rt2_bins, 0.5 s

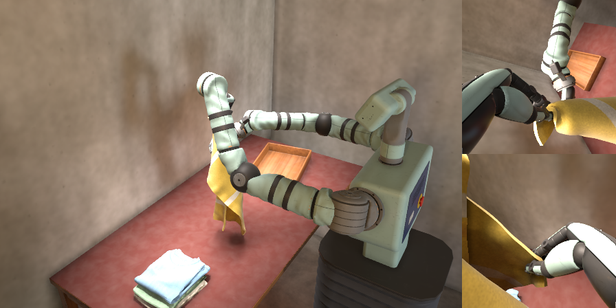R 620 71 394, -13 85 -51, 99 15 0, 0, tips 13 31 106, 19 42 105, 4 42 106. L 563 83 561, 37 -13 -92, 0 99 -14, 0, tips 12 -30 106, 19 -42 106, 3 -41 105. Base. Camera -215 1124 1151, 51 -70 -50, -82 -57 -2

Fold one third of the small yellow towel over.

0 136 121 135 122 126 133 255 128 128 128 128 128 128 128 128 128 128 131 127 164 96 105 255 128 128 128 128 128 128 128 128 128 128 128 128
